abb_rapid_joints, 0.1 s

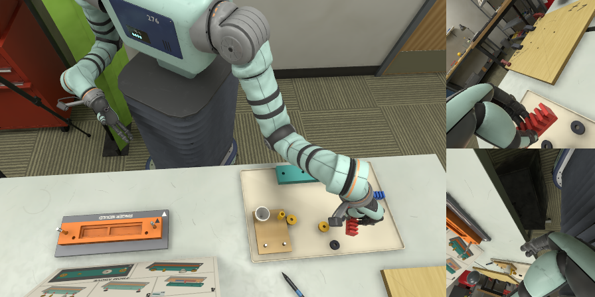R joints -9 18 -21 134 -138 75 -52, 307 -18 133, 43 87 24, -21 36 -91, 81, tips 13 -10 103, 18 89 104, 3 90 105. L joints 11 29 57 112 44 -147 101, 233 659 148, -1 0 -100, 26 -97 0, 16, tips 13 -23 105, 18 -50 105, 3 -52 106. Torso joints 219. Base. Camera 550 440 792, -45 -21 -87, -47 88 3
T_ROB_R: MoveAbsJ [-8.7,17.8,-20.9,134.3,-137.7,75.0,-52.1], vmax, fine, tool0;
T_ROB_R: g_MoveTo 80.6;
T_ROB_R: Set_thumb [12.6,-10.3,103.3];
T_ROB_R: Set_index [17.8,89.0,104.3];
T_ROB_R: Set_middle [3.4,89.6,105.3];
T_ROB_L: MoveAbsJ [11.3,28.9,57.3,111.9,43.7,-147.1,100.6], vmax, fine, tool0;
T_ROB_L: g_MoveTo 15.6;
T_ROB_L: Set_thumb [12.8,-22.7,104.5];
T_ROB_L: Set_index [17.8,-50.3,105.3];
T_ROB_L: Set_middle [3.4,-51.5,105.6];
Set_torso [218.7];
Set_base [0.0,0.0,0.0];

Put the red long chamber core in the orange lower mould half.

T_ROB_L: MoveAbsJ [11.8,28.6,55.4,114.6,47.3,-146.6,95.8], vmax, fine, tool0;
T_ROB_L: g_MoveTo 0.6;
T_ROB_L: Set_thumb [13.8,-34.2,101.2];
T_ROB_L: Set_index [17.2,-42.3,102.9];
T_ROB_L: Set_middle [3.5,-48.5,104.0];
Set_base [0.2,-0.1,0.0];
